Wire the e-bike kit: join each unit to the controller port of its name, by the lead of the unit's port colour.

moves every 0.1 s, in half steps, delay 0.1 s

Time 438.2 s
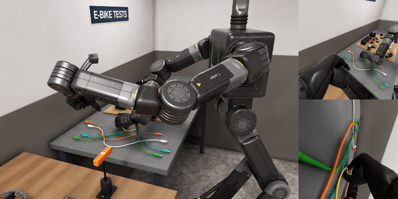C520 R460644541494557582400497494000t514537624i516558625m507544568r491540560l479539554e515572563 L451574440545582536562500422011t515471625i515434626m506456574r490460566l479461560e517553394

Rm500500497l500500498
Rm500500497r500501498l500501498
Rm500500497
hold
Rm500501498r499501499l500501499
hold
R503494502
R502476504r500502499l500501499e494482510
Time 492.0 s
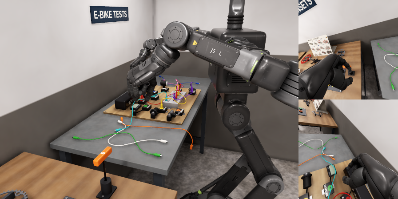C520 R478595595506599488406502466011t515529624i515565625m506543574r490540566l478539560e566530642 L489560422500596528600499503011t512471623i519435626m506456574r490459565l478461559e580535371

R453574415546508518500e391494451 L430524553516546501500i499500500r500501501
R451582414549508517500e376516434 L431526555517548499500i498500500
R448588412552508519500 L427524558518550497500t501499500
R445598408555510519500 L423528560518550495500i498501499
R444598409555510519500 L418530564519552493500e373492542
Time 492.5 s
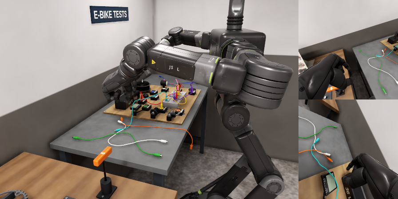C520 R465615575493596528404501472011t515529624i515565625m506543574r490540566l478539560e537535625 L473566435516591539593499463011t514472624i517435626m506456574r490460565l478461559e557534375

R452592416551510516500 L417532566517554492500t501500500e363496557
R461580432545508515500 L421528563515552491500i499500500
R474560452534508510500 L432524558513546491500
R483538470523506508500 L445518552512540493500
R495516490512502503500 L459514542508530495500
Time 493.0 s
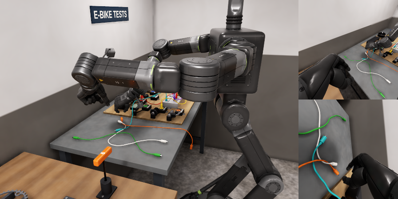C520 R455632560487580558402500478011t515529624i515565625m506543574r490540566l478539560e518550597 L455573449540583538570499428010t515471624i515435626m506456574r490460565l478461559e526536392

L473508530505520496500
R503498502
L500498504500504500500
hold
hold
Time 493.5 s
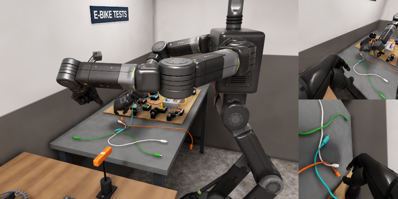C520 R455633560487579560402500478011t515529624i515565625m506543574r490540566l478539560e518550595 L451574453545582536562500422010t515471624i515435626m506456574r490460565l478461559e519537399

hold
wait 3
L503496502
R502496504 L505496503
L507494504
hold
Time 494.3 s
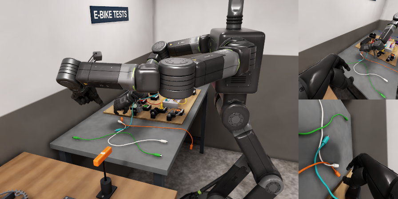C520 R455633560487579560402501478011t515529624i515565625m506543574r490540566l478539560e518550595 L451574453545582536563500422010t515471624i515435626m506456574r490460565l478461559e519537399

hold
hold
R506518502509502504500
R508538503516504508500
R509552501522504510500
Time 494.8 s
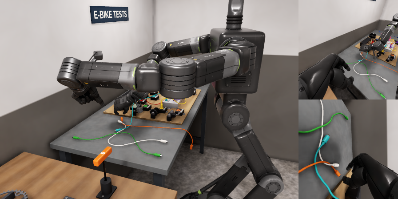C520 R456638561486574565402499480011t515529624i515565625m506543574r490540566l478539560e517553593 L452574453545582536563500422010t515471624i515435626m506456574r490460565l478461559e519537399

R507548500521504509500
R506538499515502507500
R504524500e507534485 L502498504
R502510504e507520500
Re505510503
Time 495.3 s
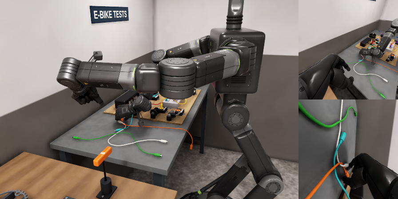C520 R456644560484568572402497481011t514529624i515565625m506543574r490540566l478539560e518562586 L452574453545582536563500422010t515471624i515435626m506456574r490460565l478461559e519537399

Ri500499500
hold
hold
hold
hold
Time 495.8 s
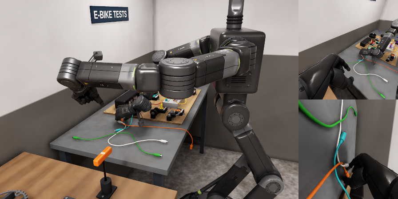C520 R456644561484568572402497481011t514529624i515565625m506543574r490540566l478539560e518562586 L452574453545582536563500422010t515471624i515435626m506456574r490460565l478461559e519537399

Rt502500500
Rt501505500i500496500
R503500502
Ri500496500
Rt501505500i501495500
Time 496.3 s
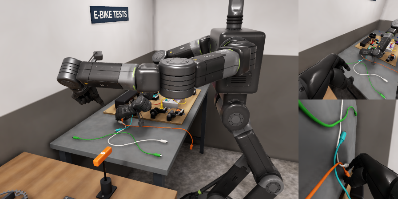C520 R456644561484568572402497481006t514532624i515562625m506543574r490540566l478539560e518562587 L452574453545582536563500422010t515471624i515435626m506456574r490460565l478461559e519537399

Ri501495500
R503498502t501505500i501495500
Rt502505498i501494498
Rt503516494i503483493m500500498r500500498l501500498
Rt503522491i504478490m500500497r500500497
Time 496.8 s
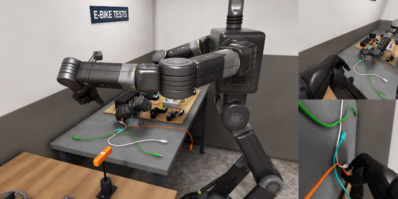C520 R456644561484568571402497481001t515535624i516558625m506543574r490540565l478539559e518562587 L452574453545582536563500422010t515471624i515435626m506456574r490460565l478461559e519537399

Rt502514495i502487495m500500497l501501497
Rt502515495i502486495m500500497r500500497
Rt502517493i501483493m500500497r500500497l501500498
Rt502513496i502487496m500500497l500500498
Rm500500497r500500497l500500498
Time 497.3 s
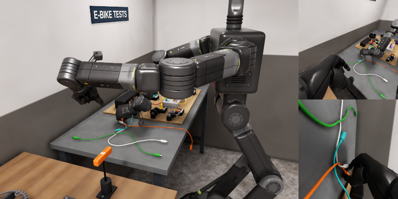C520 R456644561484568571402497481000t514536624i516558625m506544569r490540561l479540555e518562587 L452574453545582536563500422010t515471624i515435626m506456574r490460565l478461559e519537399

Ri502487495m500500497l500500498
Rt502516494i502484493m500500497r500501497l500501498
Rt503519493i503481492m500500497l500501498
Rt502513496i502488496m500500497r500501498l500501498
R502498501m500501498r500501498l500501498
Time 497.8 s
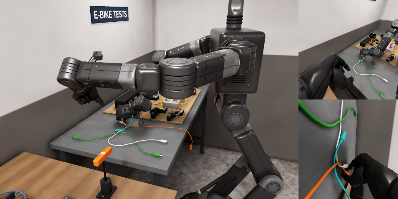C520 R456644561484568571402497481000t514536624i516558625m507544564r490541557l478541552e518562587 L452574453545582536563500422010t515471624i515435626m506456574r490460565l478461559e519537399

Rt501509497i501492497r500501499l500500499
Rt500502499i500498499m500500501r500500501l500500501
Rt500499500i500500499
Rt500499500i500501500
Rt500498500i500502500
